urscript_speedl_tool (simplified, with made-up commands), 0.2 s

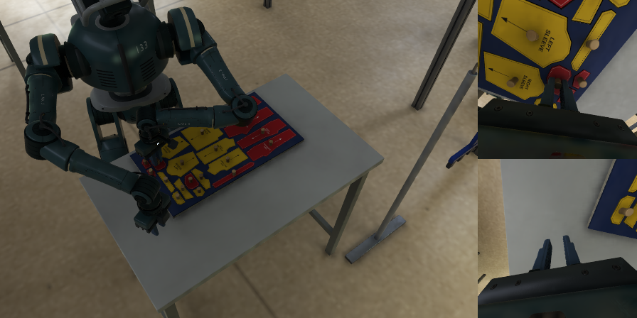R -238 1141 602, 1 100 0, 48 0 88, 24. L -276 1165 871, 0 100 0, -64 0 -77, 12. Base. Camera 1998, 0 80 60, 100 0 0

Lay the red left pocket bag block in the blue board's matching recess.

right: speedl(in_tool([0.000, 0.000, 0.000, 0.00, 0.00, 0.00]), a=5)
right: rq_move(200)
left: speedl(in_tool([0.000, 0.000, 0.013, 0.00, 0.00, 0.00]), a=5)
left: rq_move(255)
set_base([0.000, 0.000, 0.00])
